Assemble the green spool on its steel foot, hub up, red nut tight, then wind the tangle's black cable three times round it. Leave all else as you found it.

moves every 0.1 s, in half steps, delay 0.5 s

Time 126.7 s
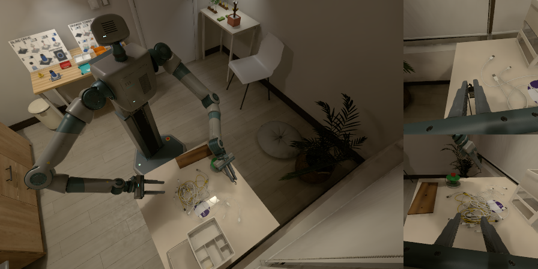C556 R435789351584552514516500401050e308705339 L550792365545569444422500437014e512739489

L496524675508482510500e506504635
L470514674508484510500e502500639
L439510667508484510500e491500634
L416506654507484508500e482502627
L391504636505484507500e470508612
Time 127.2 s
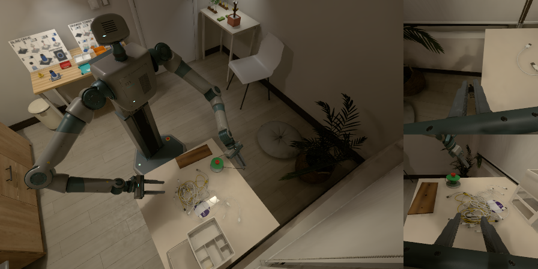C556 R435789351584552514516500401050e308705340 L567803394551572453432500426014e515742511

L372502618504484505500e459518595
L353502592503484501500
L342500569502486499500
L331500541500488500500
L328500514500490500500
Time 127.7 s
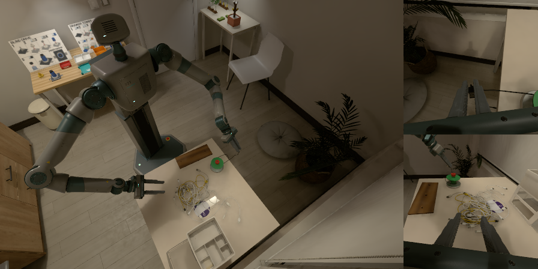C556 R434789351584552514516500401050e307705340 L558806429551578463442500419014e513742540

L328500482
L333498455
L347498426
L360500402
L385500377501498502500
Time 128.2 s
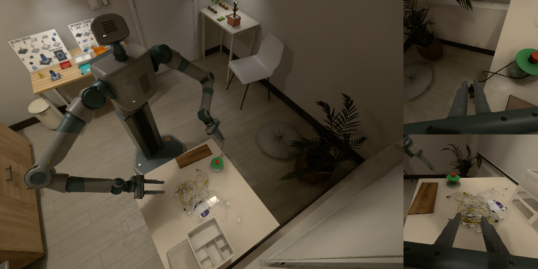C556 R434789351584552514516500401050e308705340 L527806445553579469450500414014e502750549

L406500360501496502500
L439496346500490500500e428528324
L468492339500484500500
L503482338498476501500
L533476344498472501500
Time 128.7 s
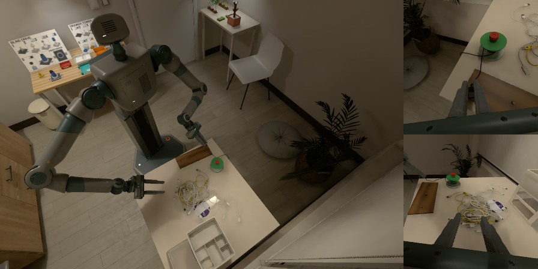C556 R434789351584552514516500401050e308705339 L498807435554578470452500413014e490763534

L563480358498468501500
L590490376497468499500
L612504401496468495500
L629512427495470493500
L634512458496474491500
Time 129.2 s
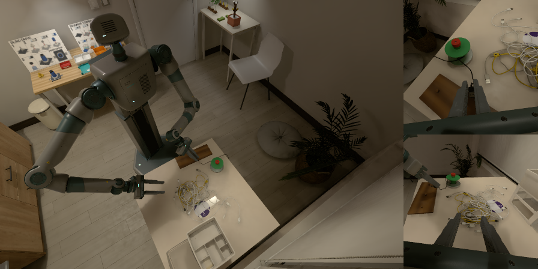C556 R434789351584552514516500401050e308705339 L486806400557579477462501408014e474767491

L630510482496478491500
L600522498495486487500
L567538507495494482500
L535546508497498480500
L520546507498500484500
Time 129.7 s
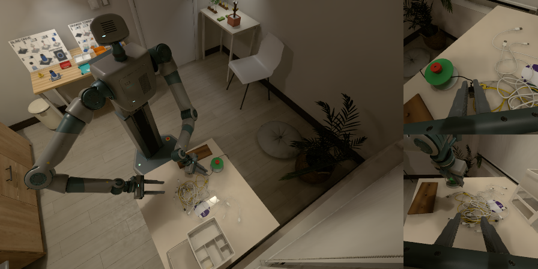C556 R434789351584552514516500401050e308705339 L506806377563577491484501401014e474756466

L510540505
L506534504
hold
L501510504
hold
